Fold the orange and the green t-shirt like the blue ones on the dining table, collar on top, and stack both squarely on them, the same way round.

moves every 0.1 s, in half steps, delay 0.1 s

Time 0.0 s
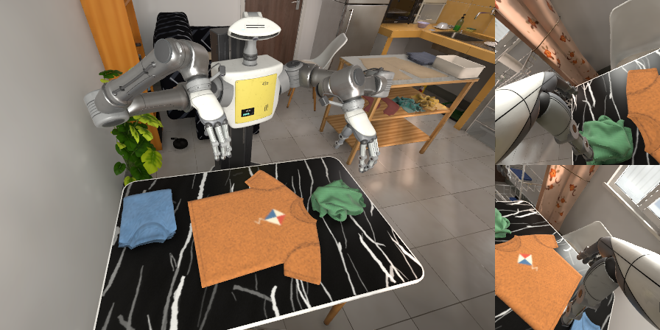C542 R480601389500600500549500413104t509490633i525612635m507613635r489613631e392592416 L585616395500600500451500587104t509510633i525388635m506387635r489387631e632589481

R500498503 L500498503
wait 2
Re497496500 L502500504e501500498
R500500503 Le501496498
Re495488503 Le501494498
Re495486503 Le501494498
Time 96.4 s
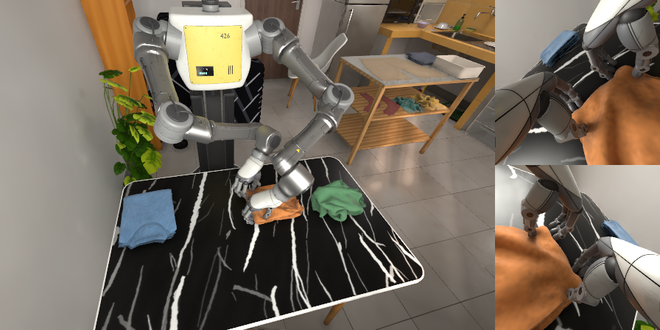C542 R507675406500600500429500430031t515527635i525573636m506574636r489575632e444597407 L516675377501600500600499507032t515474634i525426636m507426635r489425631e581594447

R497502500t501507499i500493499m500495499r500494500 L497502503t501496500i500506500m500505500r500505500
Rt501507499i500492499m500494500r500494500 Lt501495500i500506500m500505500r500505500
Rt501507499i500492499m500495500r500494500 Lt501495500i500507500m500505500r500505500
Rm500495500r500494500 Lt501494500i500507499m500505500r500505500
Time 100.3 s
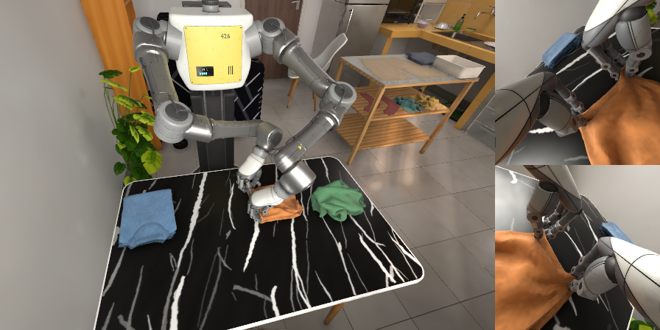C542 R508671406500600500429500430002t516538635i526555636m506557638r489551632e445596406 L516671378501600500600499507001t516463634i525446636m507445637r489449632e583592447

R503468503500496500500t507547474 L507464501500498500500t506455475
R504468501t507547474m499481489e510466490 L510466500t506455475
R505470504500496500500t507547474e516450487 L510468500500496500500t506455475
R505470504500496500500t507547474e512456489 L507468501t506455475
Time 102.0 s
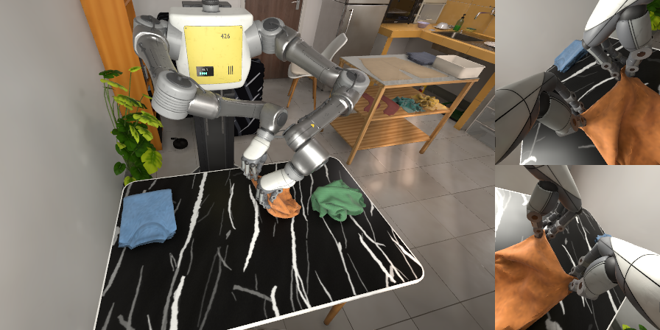C542 R511653407500600500434500425002t516538635i526555636m507557638r489551632e451571402 L522653378500600500599500513001t516463634i526446636m507445637r489449632e591582451

R502468501500494497500t507547474 L511466496500496500500t506455475
R503456503500492500500t507547474e501462496 L514452496499494502500t506455475
R505452504500494500500t507547474e511440499 L515448497497492500500t506455475
R506450502500494500500t507547474e510440500 L515448497498492499500t506455475e512470505
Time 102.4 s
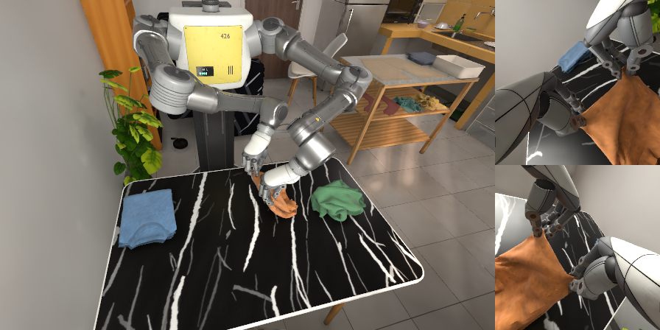C542 R512646407501600500437500422002t517538635i526555636m507557638r489551632e450567401 L524647378499600500599500516001t516463634i526446636m507445637r489449632e593579452

R504450501502492501500t507547474e501456498 L517448496500492500500t506455475e509468502
R504452501502492501500t507547474e500456500 L515448494500494500500t506455475
R504454501500492500500t507547474e505440504 L515448494500494500500t506455475
R498456499500490500500t507546474e494440501 L512452495500490500500t506455475
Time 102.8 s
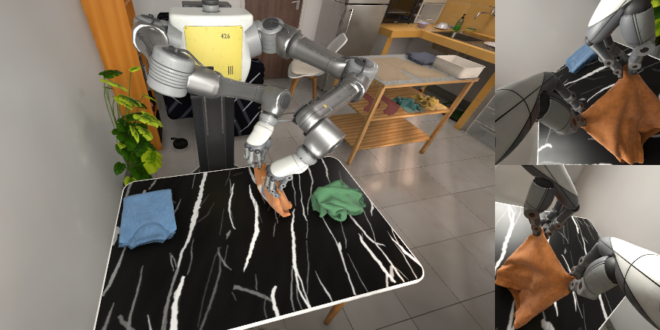C542 R514636406501600500441500419002t517539634i526555636m507557638r489551632e452555401 L528637377500600500598500522001t516463634i526446636m507445637r489449632e596572454

R486458491500486500500t507546474 L505454491498486499500t506455475
R477462487502482501500t507546474 L498458490498482499500t506455475
R474462484502482501500t507546474 L495460491498482499500t506455475
R476464485501482498500t507546474 L495460491498482499500t506455475
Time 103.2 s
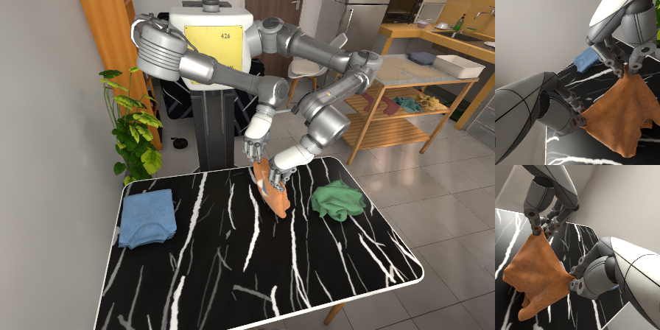C542 R512629404500600500448500415002t517539634i526555636m507557638r489551632e448545400 L529629376500600500595500531001t516462634i526446636m507445637r489449632e598567455

R476464485501480498500t507546474 L496460492500480500500t506455475
R474464484500480500500t507546474 L496460492500480500500t506455475
R476462483500480500500t507546474 L498460490498482499500t506455475
R473466483502482501500t507546474 L494462492498482499500t506455475
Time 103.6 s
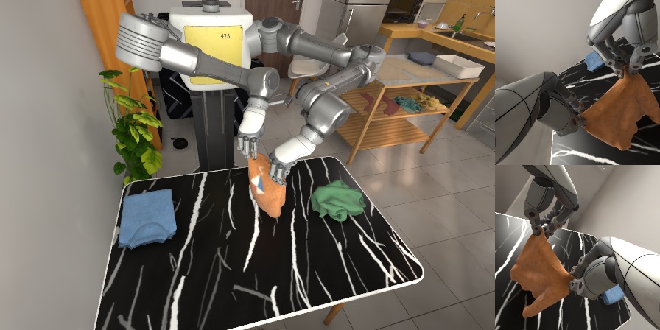C542 R507620399501600500462500408002t517539634i526555636m507557638r489551632e439538398 L528620374500600500589500545001t516462634i526446636m507445637r489449632e599562456

R470470483502482501500t507546474 L489466491498482499500t506455475
R464478481500482500500t507546474 L482474490498482499500t506455475e493480489
R457486480500482500500t507546474 L472482490500484500500t506455475
R451490478500484500500t507546474 L466486491500484500500t506455475
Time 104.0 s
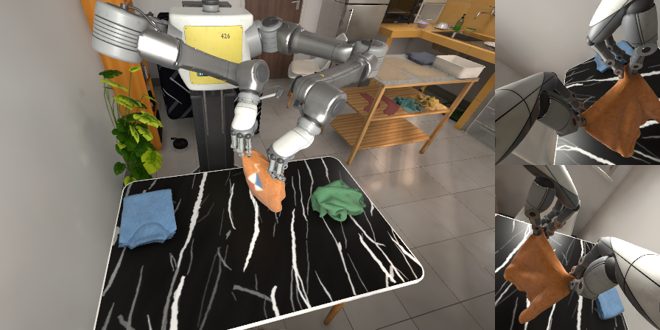C542 R501614395501600500474501403001t517539634i526555636m507557638r489551632e429534396 L525615373500600500583500556001t516462634i526446636m507445637r489449632e599558455

R451492478500484500500t507546474 L464488491498484499500t506455475
R452490476500484500500t507546474e433506494 L465488492497484500500t506455475
R454490478500484500500t507546474 L465488492497484500500t506455475
R452492479500482500500t507546474 L465490492498484499500t506455475
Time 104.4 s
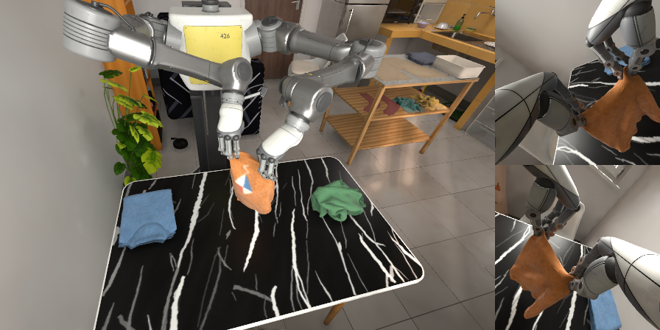C542 R492613390501600500486500401001t517539634i526555636m507557638r489551632e415533395 L517613371499600500576500565000t516462634i526446636m507445637r489449632e596557452

R451492478500482500500t507546474 L465490492498484499500t506455475
R452492476500484500500t507546474 L465488492500484500500t506455475
R452492476500484500500t507546474 L465488492500484500500t506455475
R454492478500484500500t507546474 L466488491498484499500t506455475
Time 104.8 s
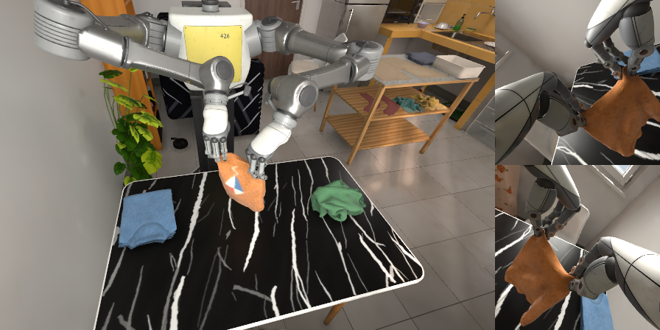C542 R482611384501600501498501400001t517539634i526555636m507557638r489551632e400532395 L509611369500600501568500574000t516462634i526446636m507445637r489449632e592558448

R454490478500484500500t507546474 L466488491498484499500t506455475
R454490478500484500500t507546474e432494517 L465488492498484499500t506456475
R452490476500484500500t507546474e439494520 L465488492498482499500t506456475
R452490476499484502500t507546474 L467490493500482500500t506455475
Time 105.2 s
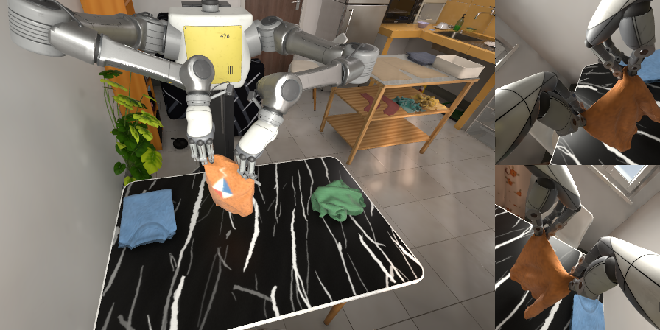C542 R473609379501600501510501400001t517539634i526555636m507557638r489551632e386532398 L502609367500600500558500581000t516462634i526446636m507445637r489449632e587558443

R454492478500484500500t507546474 L467490493500484500500t506456475
R455492476500484500500t507546474 L468490492498484499500t506456475
R452490476500484500500t507546474 L468488492498484499500t506456475
R452492476500484500500t507546474 L466490491497484500500t506456475
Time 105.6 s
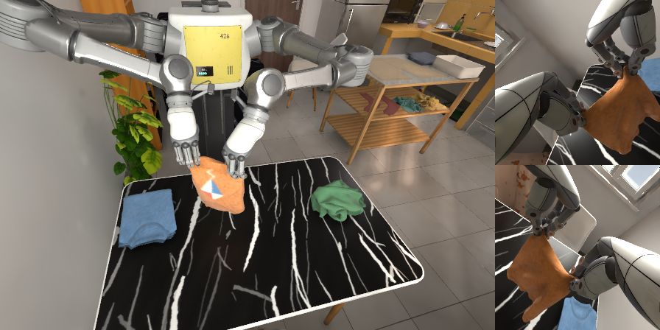C542 R465608375500600501520501402001t517539634i526555636m507557638r489551632e373531403 L495608365500600501549500587000t516462634i526446636m507445637r489449632e581559438

R455492476500484500500t507546474 L466492491498484499500t506456476
R455496473500486500500t507546474e456498526 L465496489500486500500t506456476e461496476
R455500473500488500500t507546474e458498525 L463496488500488500500t506456476
R456502472499488502500t507546474e464504522 L463498485498488499500t506456476
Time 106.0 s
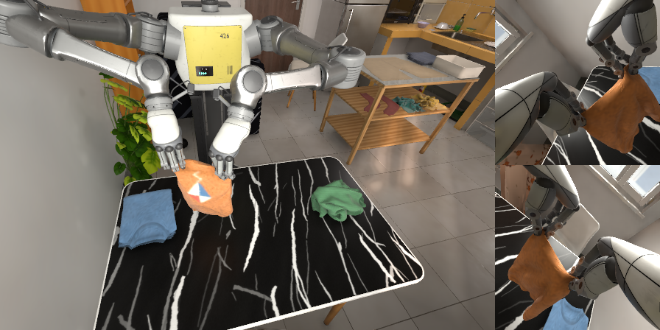C542 R454606368501600501532501405001t517539634i526555636m507557638r489551632e362531409 L486607363500600500538500592000t517462634i526446636m507445637r489449632e574559433

R456502472499488502500t507546474e467504522 L463500485498488499500t506456476
R456500472500488500500t507546474 L462500487498488499500t506456476
R456500472500488500500t507546474 L462498487498488499500t506456476
R456500472500488500500t507546474 L462498487497488500500t506456476
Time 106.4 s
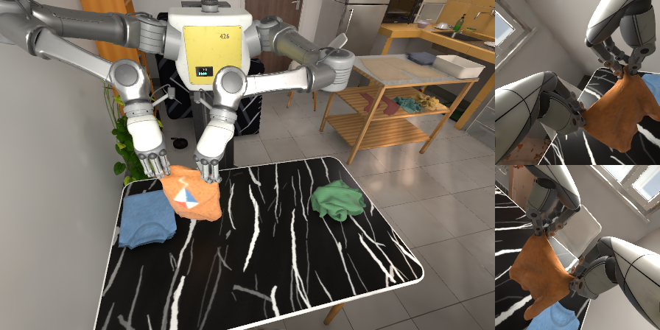C542 R446607362500600501540501408001t517539634i526555636m507557638r489551632e355531414 L477607359500600500530499595000t517462634i526446636m507445637r489449632e564559428

R456500472499488502500t507546474 L465500486499488502500t506456476
R456502472497488500500t507546474 L465500486500486500500t506456476
R458502473498488499500t507546474 L462500487498486499500t506456476
R456502472500488500500t507546474 L462500487498488499500t506456476
